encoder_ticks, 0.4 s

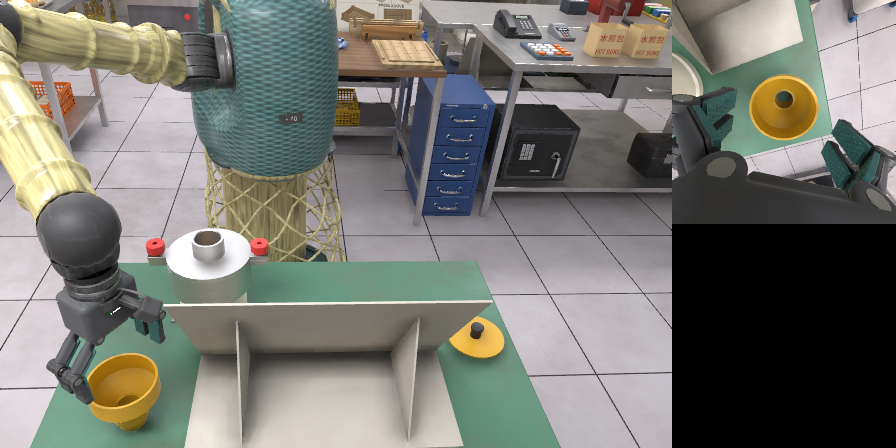R joints 123 45 43 80 -63 -74 -18, 853 -437 133, -1 -1 -100, 64 -77 0, 112. Torso joints 528. Camera 1412 -339 728, -76 30 -57, 34 94 5
3447,2559,2533,2954,1334,1203,1839,112,528

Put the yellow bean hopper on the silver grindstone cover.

3424,2556,2520,2957,1330,1240,1842,112,528
